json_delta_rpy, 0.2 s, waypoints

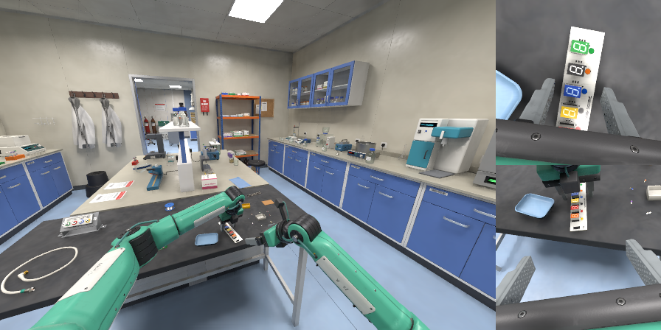R 639 213 122, 34 75 -57, 91 -42 -1, 110. L 742 420 21, 17 29 -94, 86 -51 0, 56. Camera 142 41 553, 87 39 -29, 41 -91 0

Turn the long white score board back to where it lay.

{"right": {"position": {"x": 0.1, "y": -0.1, "z": 0.0}, "rotation": {"roll": -0.2, "pitch": 0.3, "yaw": 0.3}}, "left": {"position": {"x": -0.8, "y": 1.9, "z": -6.0}, "rotation": {"roll": -0.4, "pitch": 0.3, "yaw": 0.1}}}
